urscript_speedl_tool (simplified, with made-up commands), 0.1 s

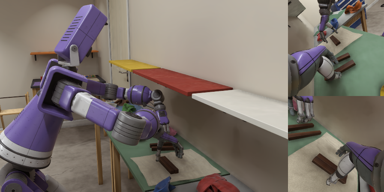R 100 556 1205, 0 100 0, 91 0 41, 90, tips 15 -6 125, 21 100 126, 4 99 125, -13 100 121. L 80 548 1453, 0 100 0, -22 0 98, 29, tips 15 -25 124, 21 -69 125, 4 -69 125, -13 -70 122. Base. Camera 605, 0 22 98, 100 2 0

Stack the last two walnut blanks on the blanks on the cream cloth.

right: speedl(in_tool([0.042, 0.016, -0.034, 0.00, 0.00, -0.30]), a=5)
right: rq_move(17)
right: set_thumb([0.000, 0.000, 0.000])
right: set_index([0.000, 0.000, 0.000])
right: set_middle([0.000, 0.000, 0.000])
right: set_ring([0.000, 0.000, 0.000])
left: speedl(in_tool([0.068, 0.061, -0.026, 0.01, 0.00, -0.58]), a=5)
left: rq_move(177)
left: set_thumb([0.000, 0.000, 0.000])
left: set_index([0.000, 0.000, 0.000])
left: set_middle([0.000, 0.000, 0.000])
left: set_ring([0.000, 0.000, 0.000])
set_base([0.000, 0.000, 0.00])
